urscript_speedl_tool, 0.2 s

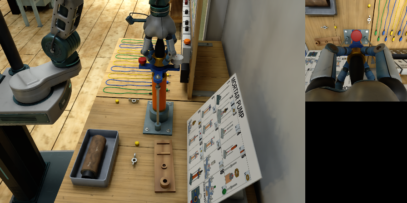R 17 484 777, 0 100 0, 77 0 64, 45, tips 0 -30 156, 31 0 157, 0 33 157, -32 0 157. Base. Camera 794, -1 67 74, 100 1 0

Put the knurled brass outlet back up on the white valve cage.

speedl(in_tool([-0.002, 0.003, 0.026, 0.00, 0.00, 0.00]), a=5)
rq_move(207)
set_thumb([0.000, 0.000, 0.000])
set_index([0.000, 0.000, 0.000])
set_middle([0.000, 0.000, 0.000])
set_ring([0.000, 0.000, 0.000])
set_base([0.000, 0.000, 0.00])
